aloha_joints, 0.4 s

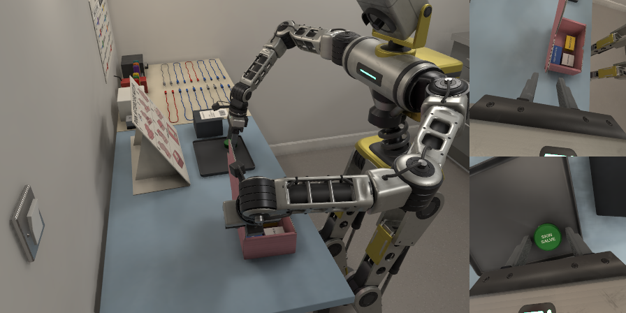R joints 86 78 -122 103 69 -46 44, 393 -420 22, 22 -3 -97, -14 -99 0, 69. L joints 77 43 -71 56 114 -92 -85, 541 249 205, -10 -60 -79, -99 15 2, 37. Torso joints 451. Base. Camera 744 890 789, -23 -82 -52, -96 29 -3
[1.343, 0.747, -1.234, 0.976, 1.992, -1.599, -1.488, 0.34, 1.508, 1.355, -2.125, 1.796, 1.210, -0.803, 0.761, 0.63, 0.451, 0.000, 0.000, 0.000]

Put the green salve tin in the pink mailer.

[1.343, 0.747, -1.235, 0.975, 1.992, -1.599, -1.488, 0.34, 1.479, 1.360, -2.092, 1.796, 1.206, -0.810, 0.756, 0.41, 0.451, 0.000, 0.000, 0.000]
